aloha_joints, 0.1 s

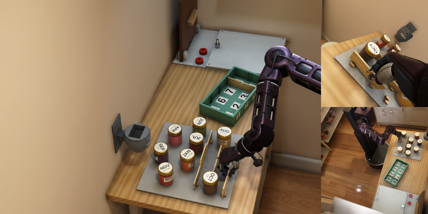R joints 94 23 -121 124 34 -65 102, 426 13 57, 0 1 -100, 94 33 0, 1, tips 13 32 104, 18 47 105, 3 45 105, -11 42 102, -23 42 92. Torso joints 691. Base. Camera 37 1151 1417, 37 -66 -66, -89 -45 -4
[1.639, 0.408, -2.116, 2.166, 0.594, -1.141, 1.783, 0.02, 0.013, 0.032, 0.104, 0.018, 0.047, 0.105, 0.003, 0.045, 0.105, -0.011, 0.042, 0.102, -0.023, 0.042, 0.092, 0.691, 0.000, 0.000, 0.000]

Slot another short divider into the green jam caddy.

[1.691, 0.409, -2.111, 2.188, 0.643, -1.138, 1.782, 0.00, 0.013, 0.036, 0.103, 0.017, 0.044, 0.105, 0.003, 0.045, 0.105, -0.011, 0.041, 0.102, -0.023, 0.042, 0.092, 0.691, 0.000, 0.000, 0.000]
